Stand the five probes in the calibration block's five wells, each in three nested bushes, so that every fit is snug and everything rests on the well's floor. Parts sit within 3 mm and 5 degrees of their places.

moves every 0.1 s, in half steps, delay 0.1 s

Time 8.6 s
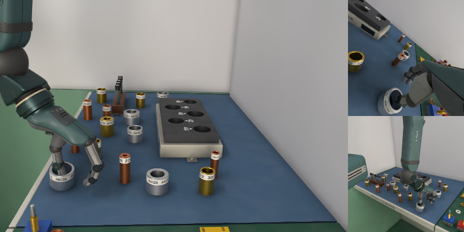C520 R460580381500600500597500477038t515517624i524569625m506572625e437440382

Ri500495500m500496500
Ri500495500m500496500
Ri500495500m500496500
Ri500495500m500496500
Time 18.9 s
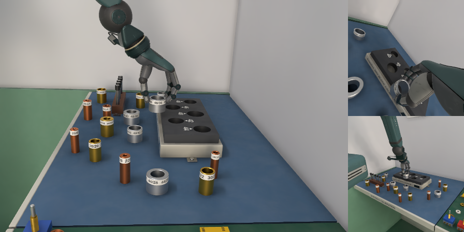C520 R496563460500600500593500538039t516519624i524573625m507573625e431434430

R536498569500492500500
R525498547501494498500
R515498531501496498500
hold
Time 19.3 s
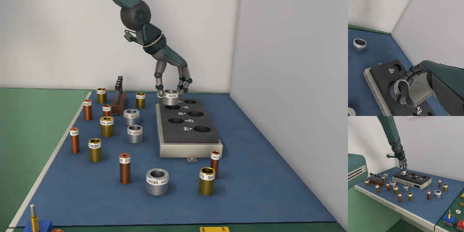C520 R503563473500600500590500543039t516519624i524573625m507573625e432439435

R502498505
hold
hold
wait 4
R501508498
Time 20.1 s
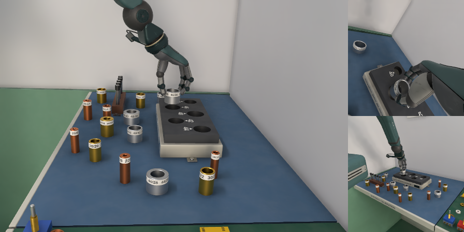C520 R504562474500600500590500543039t516519624i524573625m507573625e432439435

R504516497
R504520497
R503518499
R501514498
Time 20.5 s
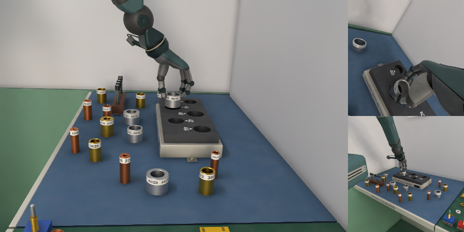C520 R504566474500600500590500543039t516519624i524573625m507573625e433442435

R501512498
hold
hold
hold
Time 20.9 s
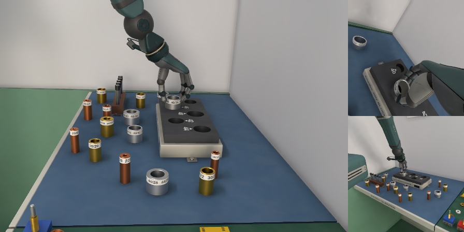C520 R504568473500600500590500543039t516519624i524573625m507573625e433444435

R499508502
R499516502
R499520502
R500516500t501506499i499497500m500497499
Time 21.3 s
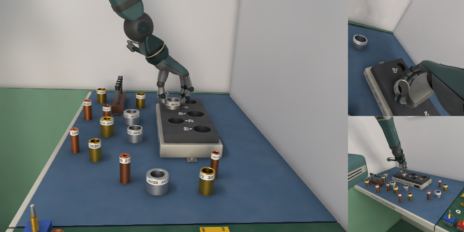C520 R504570474500600500590500543039t516519624i524573625m507573625e434446436

R498510499t500502500i500499500m500499500
Rt500499500i500501500m500501500
R500500500t500497500i500503500m500503500
Rt500496500i500504500m500504500
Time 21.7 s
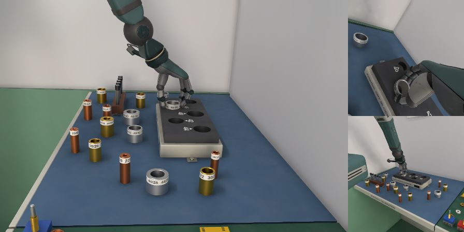C520 R504572474500600500590500543043t516517624i524575625m507575625e434447436

hold
hold
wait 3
R500490500
R496480500t500497500i500504500m500505500
